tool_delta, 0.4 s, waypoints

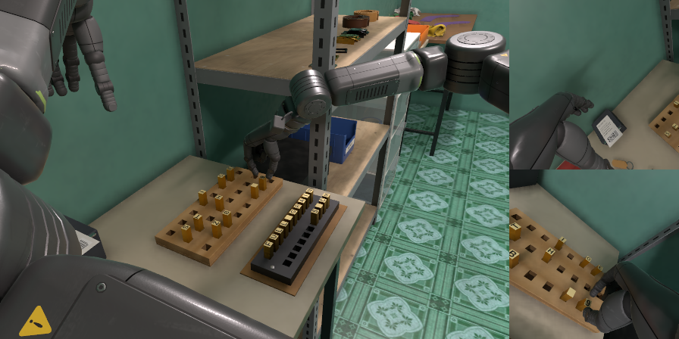R -3 435 712, 0 100 0, -86 0 50, 9, tips 15 30 124, 15 64 126, 6 44 74, -10 40 66, -22 39 60. L -227 150 463, 0 100 0, 73 0 -68, 96, tips 15 12 123, 21 -106 124, 4 -106 125, -13 -107 122, -28 -104 102. Base. Camera 1283, -2 51 86, 100 5 0

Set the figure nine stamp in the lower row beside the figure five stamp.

R500500517500500500491t500506500i501492500m500500500r500501499l500500500 L500500500500500500500
